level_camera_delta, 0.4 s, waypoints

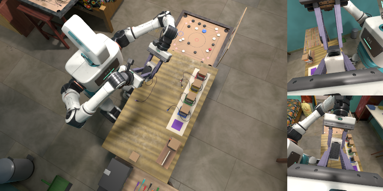R -58 956 459, 42 75 50, 77 0 -64, 37. L -46 1008 471, -49 66 -58, -77 0 64, 49. Base. Camera 1416, -7 95 32, 100 7 0

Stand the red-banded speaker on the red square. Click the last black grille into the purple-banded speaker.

R503500503503500498490 L500499500500500500490 B500500500
